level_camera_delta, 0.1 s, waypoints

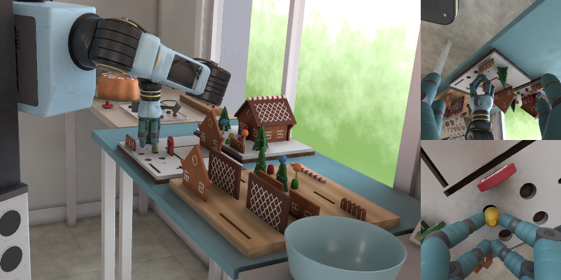R -155 480 1533, 0 100 0, -5 0 -100, 12, tips 19 -12 131, 19 16 131, -19 6 131, -19 -5 131. L -389 296 1638, 51 85 -14, 30 -2 95, 112, tips 19 66 131, 19 -66 131, -19 -66 131, -19 66 131. Base. Camera 1352, 2 29 96, 100 -6 0

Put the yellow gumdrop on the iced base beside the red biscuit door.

R500503502500499500488t500507497i500488495m500486493r500514493 L500500500 B500500500
